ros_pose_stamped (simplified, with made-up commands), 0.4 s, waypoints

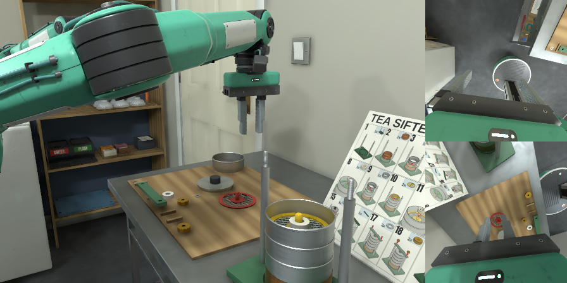R 623 -388 241, 0 0 -100, -96 28 0, 26. L 390 308 275, 0 0 -100, 0 -100 0, 110. Base. Camera 164 -1005 419, 49 83 -26, 86 -51 -2
right_pose: {position: {x: 0.6235, y: -0.3876, z: 0.2409}, orientation: {x: -0.600, y: 0.800, z: -0.001, w: 0.001}}
right_gripper: {position: 0.0257}
left_pose: {position: {x: 0.3895, y: 0.3078, z: 0.2747}, orientation: {x: -1.000, y: -0.001, z: 0.001, w: 0.001}}
left_gripper: {position: 0.1100}
base: {forward: 0.0000, left: 0.0000, turn_left: 0.000}

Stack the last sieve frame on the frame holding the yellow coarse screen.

right_pose: {position: {x: 0.6663, y: -0.2558, z: 0.1923}, orientation: {x: -0.621, y: 0.784, z: -0.001, w: 0.001}}
left_pose: {position: {x: 0.3895, y: 0.3083, z: 0.2745}, orientation: {x: -1.000, y: -0.001, z: 0.001, w: 0.000}}
base: {forward: 0.0000, left: -0.0001, turn_left: 0.000}
